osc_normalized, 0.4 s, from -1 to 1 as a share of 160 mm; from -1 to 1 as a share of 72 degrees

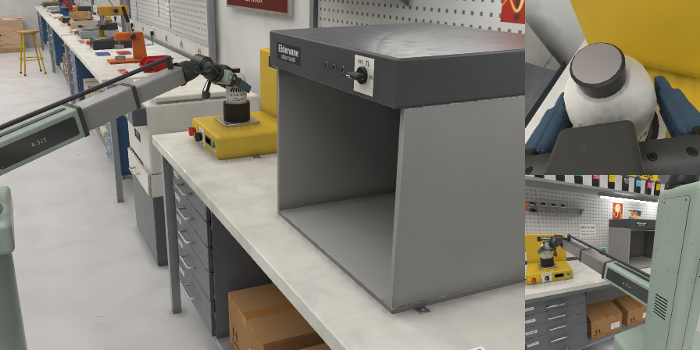R 997 417 227, 76 41 -50, 48 -88 0, 93. Camera 219 -1787 662, 35 88 -32, 93 -37 -1

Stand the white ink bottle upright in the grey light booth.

[0.003, -0.004, 0.004, 0.000, 0.000, 0.000, -0.57]
